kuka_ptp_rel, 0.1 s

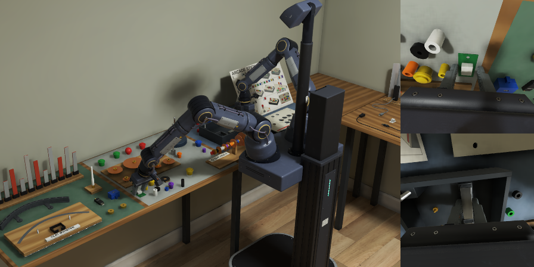R joints 7 50 8 94 -33 48 -65, 482 -190 36, -10 4 -99, -99 0 10, 20. L joints 81 42 22 81 0 31 -73, 343 653 18, 41 0 -91, 0 100 1, 40. Torso joints 540. Base. Camera -1454 1953 1372, 66 -61 -44, -68 -73 0

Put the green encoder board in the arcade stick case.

R: PTP_REL {A1 -1.57, A2 -0.88, A3 -1.73, A4 2.52, A5 -2.24, A6 -3.73, A7 2.74}
R: GRIP(15.6)
L: PTP_REL {A1 -0.08, A2 0.02, A3 -0.04, A4 0.01, A5 -0.01, A6 -0.05, A7 0.06}
L: GRIP(17.6)
